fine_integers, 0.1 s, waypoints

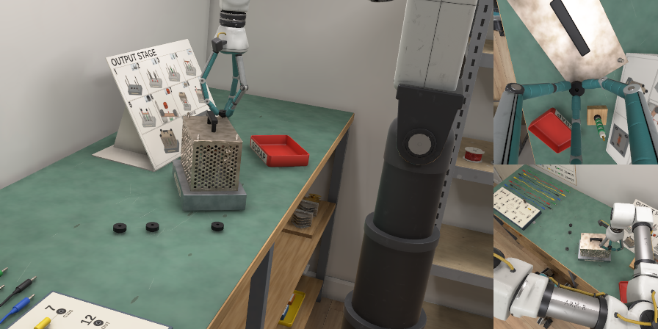R 455 -360 177, 1 0 -100, 85 -52 1, 19, tips 0 -15 197, 15 9 198, -12 8 197. Base. Camera 8 906 560, 27 -89 -36, -94 -32 9
45496,-35985,17663,27339,15333,64,1871,0,-1504,19664,1537,878,19821,-1219,791,19702,0,0,0

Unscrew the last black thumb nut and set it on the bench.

45390,-35813,17913,22696,21754,4,466,0,-404,19264,-736,-661,18802,637,-3,18977,-2,24,1
